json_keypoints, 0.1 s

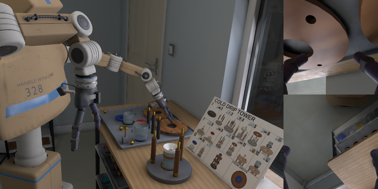R 366 -183 320, 0 0 -100, 0 100 0, 126, tips 0 -74 146, 0 74 147. L 493 639 49, 53 12 -84, -22 97 0, 74, tips 0 45 146, 0 -45 147. Base. Camera 694 -810 687, -25 91 -33, 96 27 5
{"right": {"points": [366.0, -182.8, 439.7, 365.7, -256.0, 319.7, 365.8, -109.9, 319.6], "thumb": [0.0, -74.4, 146.1], "index": [0.0, 73.7, 146.7]}, "left": {"points": [429.8, 623.7, 149.4, 482.7, 684.3, 48.7, 503.6, 592.8, 48.4], "thumb": [0.0, 45.4, 146.1], "index": [0.0, -45.1, 146.7]}, "base": [0.0, 0.0, 0.000]}

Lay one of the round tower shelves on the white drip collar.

{"right": {"points": [366.3, -182.8, 439.4, 366.1, -255.8, 319.4, 366.1, -109.7, 319.4], "index": [0.0, 73.6, 146.8]}, "left": {"points": [429.0, 624.2, 130.4, 485.0, 673.7, 29.8, 501.2, 603.2, 30.2], "thumb": [0.0, 34.1, 146.1], "index": [0.0, -32.7, 146.7]}, "base": [-0.2, 0.2, 0.001]}
